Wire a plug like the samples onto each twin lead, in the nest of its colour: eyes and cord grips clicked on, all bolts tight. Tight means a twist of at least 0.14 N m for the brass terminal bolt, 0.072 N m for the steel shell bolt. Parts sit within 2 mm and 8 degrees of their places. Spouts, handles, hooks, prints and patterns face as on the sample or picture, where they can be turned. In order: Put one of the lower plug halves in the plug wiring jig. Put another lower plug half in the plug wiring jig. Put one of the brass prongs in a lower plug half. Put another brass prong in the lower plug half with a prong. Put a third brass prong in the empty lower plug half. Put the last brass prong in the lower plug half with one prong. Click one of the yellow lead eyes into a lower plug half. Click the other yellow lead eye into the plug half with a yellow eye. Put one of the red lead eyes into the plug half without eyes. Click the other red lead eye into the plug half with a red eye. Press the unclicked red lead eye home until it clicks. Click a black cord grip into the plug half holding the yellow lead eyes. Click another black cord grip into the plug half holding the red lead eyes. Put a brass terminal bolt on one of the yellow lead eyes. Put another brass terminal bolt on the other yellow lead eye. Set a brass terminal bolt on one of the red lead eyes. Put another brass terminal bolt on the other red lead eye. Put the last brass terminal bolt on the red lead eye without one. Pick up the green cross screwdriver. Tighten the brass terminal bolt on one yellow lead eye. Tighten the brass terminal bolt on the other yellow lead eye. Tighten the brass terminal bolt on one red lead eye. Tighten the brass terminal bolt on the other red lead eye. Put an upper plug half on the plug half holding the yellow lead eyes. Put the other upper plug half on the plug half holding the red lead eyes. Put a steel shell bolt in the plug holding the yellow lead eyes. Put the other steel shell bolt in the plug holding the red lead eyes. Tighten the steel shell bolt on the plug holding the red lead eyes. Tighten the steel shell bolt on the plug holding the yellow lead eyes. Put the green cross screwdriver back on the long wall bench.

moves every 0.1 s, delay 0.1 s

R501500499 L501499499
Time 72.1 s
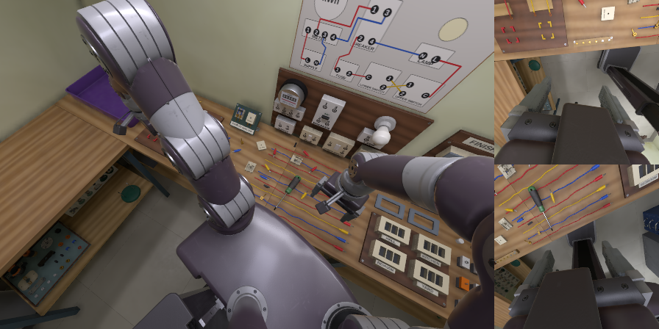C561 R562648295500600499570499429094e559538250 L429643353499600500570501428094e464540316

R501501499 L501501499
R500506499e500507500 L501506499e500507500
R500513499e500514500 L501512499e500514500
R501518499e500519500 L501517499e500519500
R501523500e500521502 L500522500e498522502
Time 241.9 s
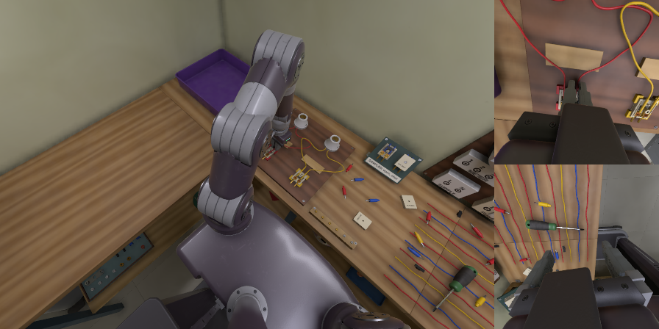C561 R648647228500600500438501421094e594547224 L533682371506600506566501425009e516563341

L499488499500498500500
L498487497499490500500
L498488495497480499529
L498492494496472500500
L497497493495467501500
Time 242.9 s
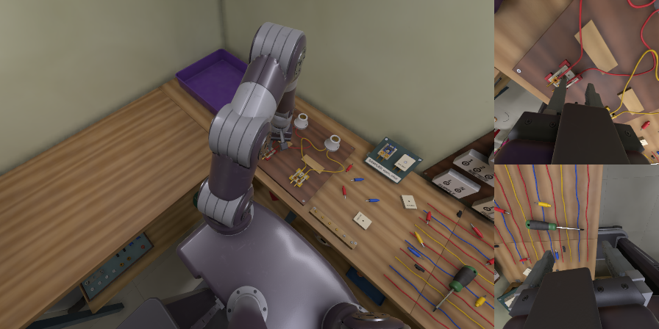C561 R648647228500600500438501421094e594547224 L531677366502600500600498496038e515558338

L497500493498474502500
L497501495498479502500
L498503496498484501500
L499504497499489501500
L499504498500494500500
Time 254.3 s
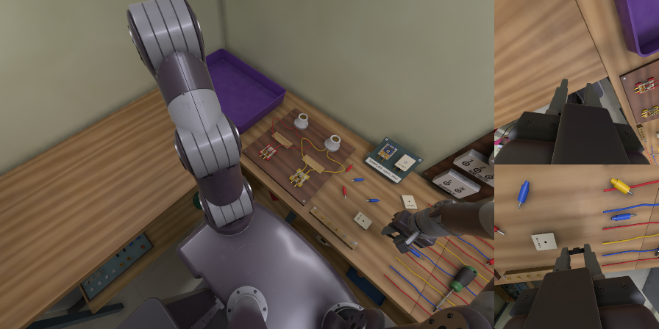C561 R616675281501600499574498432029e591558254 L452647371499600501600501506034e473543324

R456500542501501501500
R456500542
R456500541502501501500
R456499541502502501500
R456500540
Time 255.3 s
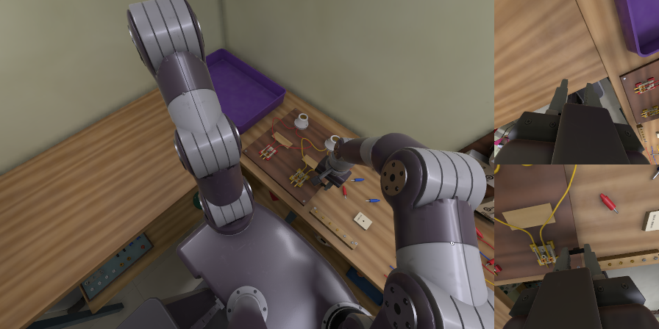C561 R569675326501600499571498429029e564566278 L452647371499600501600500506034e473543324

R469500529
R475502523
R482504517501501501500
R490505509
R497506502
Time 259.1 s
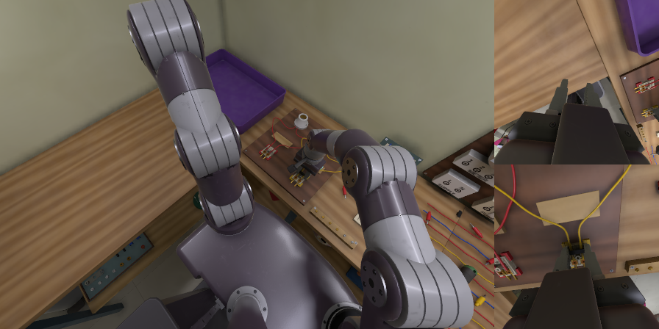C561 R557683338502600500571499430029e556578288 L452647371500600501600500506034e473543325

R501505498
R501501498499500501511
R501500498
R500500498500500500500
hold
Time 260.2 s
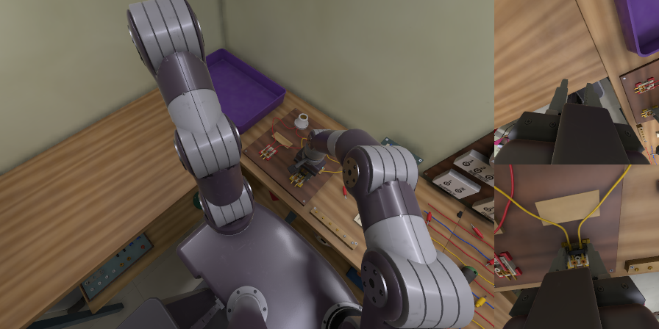C561 R557683337501600499571499430040e556577287 L452647371500600501600500506034e473543324

R516482494502500498500
R531483489503500496506
R545489484505500495500
R555495481506501494500
R560498479506501494500
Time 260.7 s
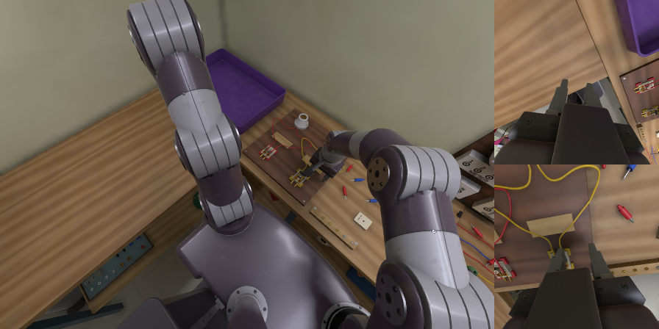C561 R573676332506600506571499430046e562569282 L452647371500600501600500506034e473543324

R561499479506500493500
R561499480506500493500
R560499479505500493500
R560499479506501493500
R560498479506501492500
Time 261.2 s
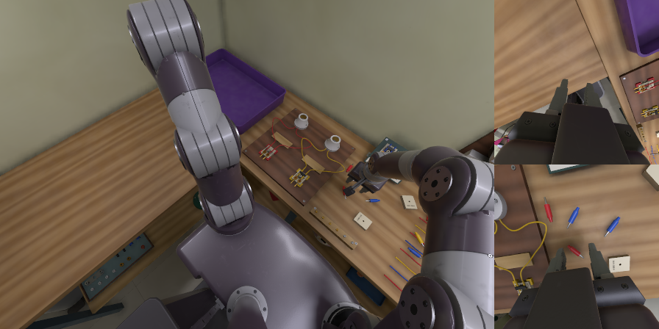C561 R605675322517597517571500429046e577565273 L452647371500600501600500506034e473543324

R561498479506500492500
R561498480506500493500
R561498479506501493500
R560498479506501493500
R555497482506500493500
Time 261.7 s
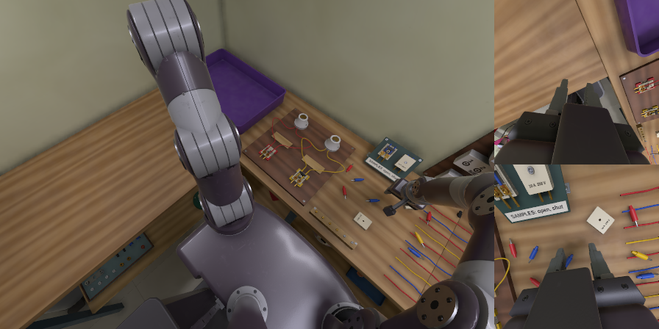C561 R637675311529592528570499429046e592566265 L452647371500600501600500506034e473543324

R549497484505500494500
R549497484505501495500
R554498482505501494500
R559498480506500494500
R561497480506500494500
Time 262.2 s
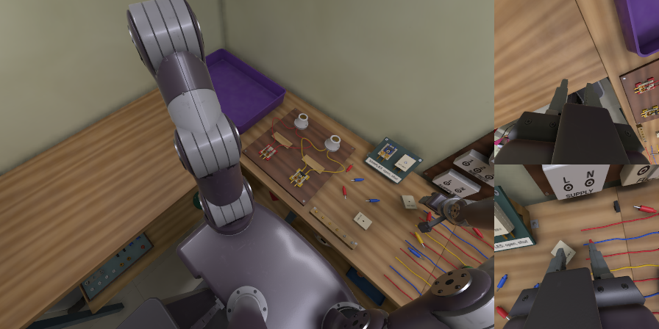C561 R665675302538585536570499428046e609567260 L452647371500600501600500506034e473543324

R558500482506501494500
R552504489505501494500
R543507496504500495500
R533510502
R523511505502501498500
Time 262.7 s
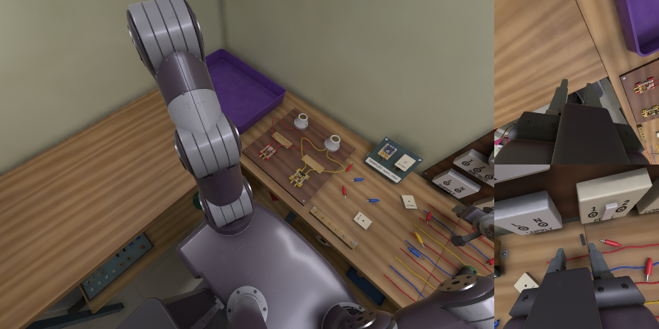C561 R692677297545578544570500428046e623579252 L452647371500600501600500506034e472543324

R514509506
R507506504
hold
hold
hold
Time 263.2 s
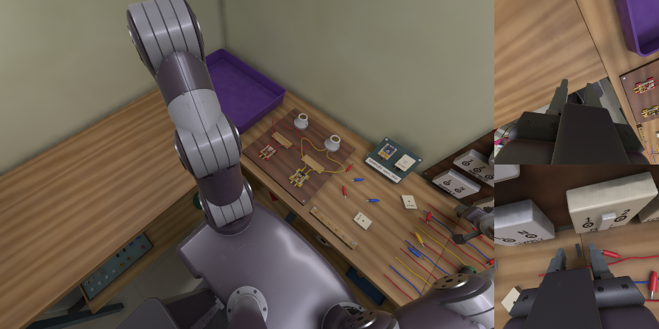C561 R697681299546577544569500428046e626587253 L452647371500600501600500506034e472543324

hold
hold
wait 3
R499499500500499500477
R499501502498498502500
R501503501496498505500
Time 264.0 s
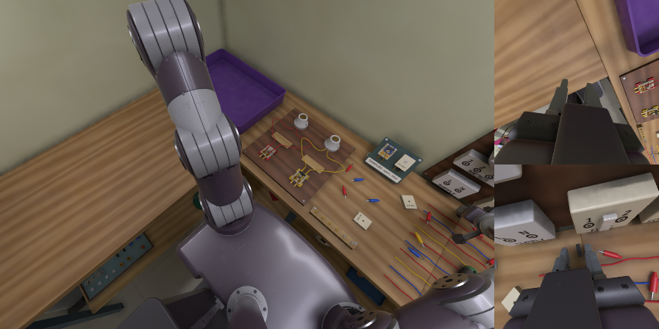C561 R697681299546577544570500429023e626587253 L452647371500600501600500506034e473543324

R503505501494497506500
R503506501492497507500
R502506500492497507500
R502507498493498506500
R501508497496499503500
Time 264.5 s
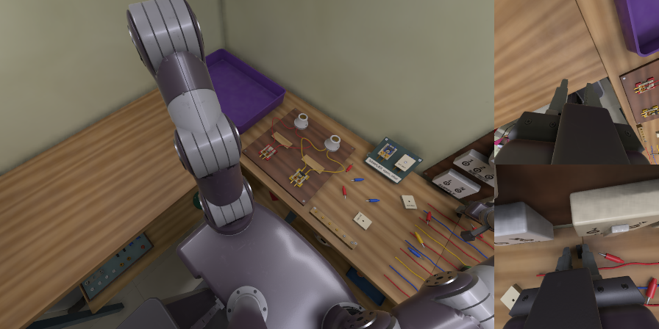C561 R698685300533587536574500433023e627594254 L452647371500600501600500506034e472543324

R500508498499500501500
R499507499
R499506499
R499504499
R500501499
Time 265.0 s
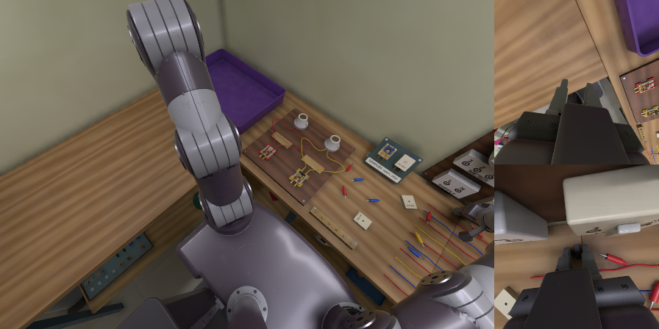C561 R699689300531588535574500433023e628600255 L452647371500600501600500506034e473543324

hold
hold
R501499500
R502498501500500500496
R502498501
R501498500500500500496
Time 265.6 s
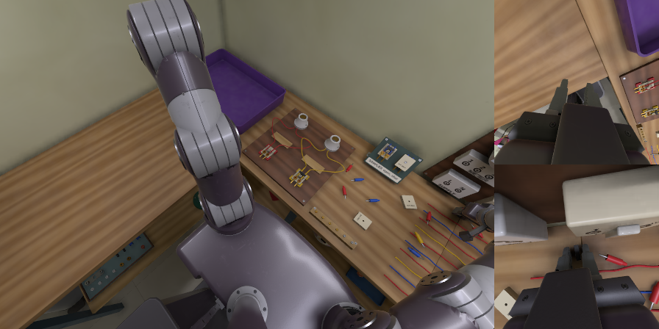C561 R699689300531588535574500433019e628601255 L452647371500600501600500506034e473543324

R500498499
R499498499500500499496
R499499499
R500499499500500500497
hold
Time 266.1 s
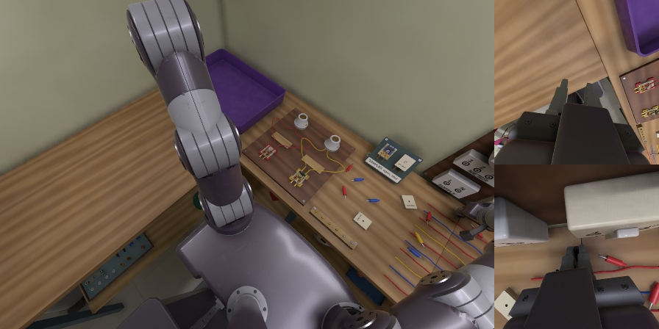C561 R699688301532588534574499433011e628601255 L452647371500600501600500506034e473543324

hold
hold
R499493499
R497487498500498500500
R489487490498490501500
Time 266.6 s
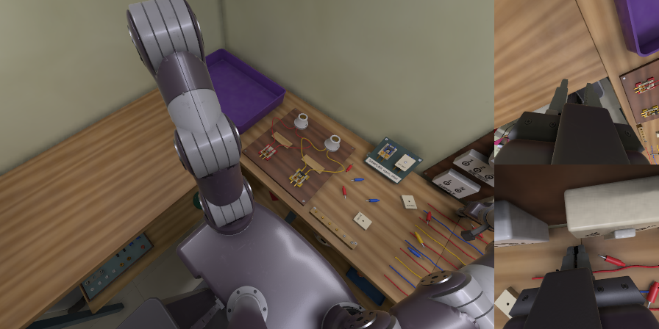C561 R699687300532588534574499433009e628600255 L452647371499600501600500506034e472543324

R480492480497480502500
R472496473497472502500
R467499469498467502500
R465500468499465502500
R466500469501466501500
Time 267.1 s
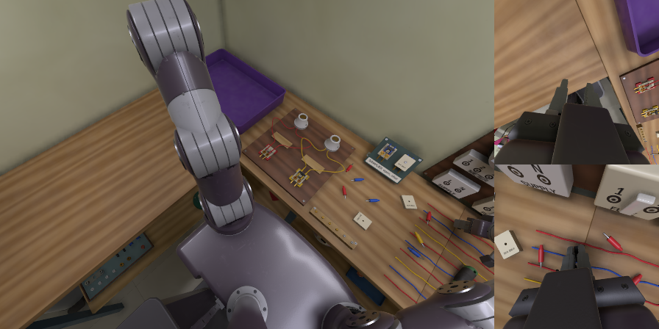C561 R686684288512591541596499473009e629588248 L452647371500600501600500506034e473543324

R469499472503469501500
R474500477503475501500
R482506484502483501500
R490511491501490501500
R495511496
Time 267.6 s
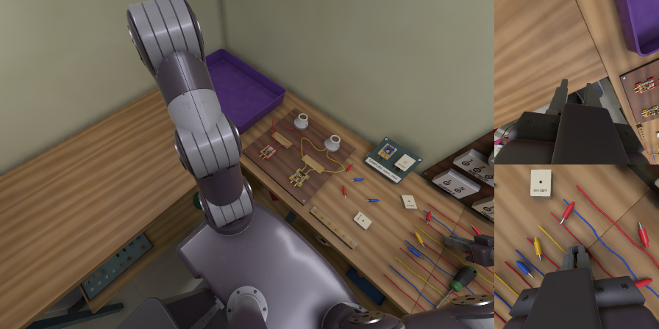C561 R673685276492589545598500518009e630585239 L452647371500600501600500506034e473543324

R498508498
hold
hold
hold
hold
R500500499501500500514
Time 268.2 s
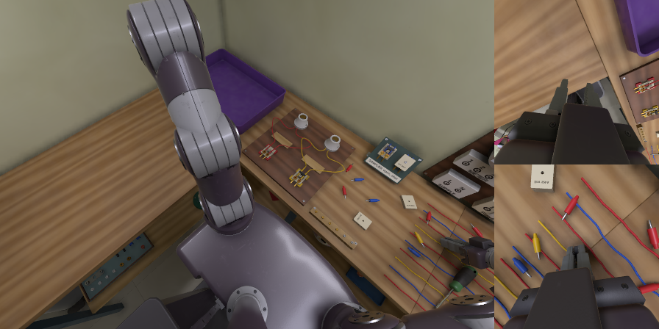C561 R673688276490589545598500520009e631588238 L452647371500600501600500506034e473543324

hold
hold
hold
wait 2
R499493499
R499486499499501500500
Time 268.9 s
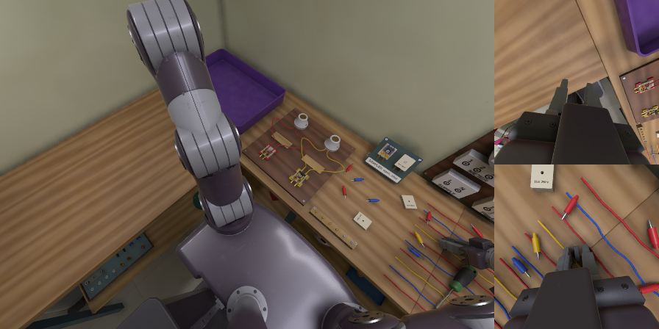C561 R673689276490588546598500520023e631588238 L452647371500600501600500506034e473543324

R500479499496508503500
R499476500494513506500
R499484500496510504500
R500494500
R500499499499501501521
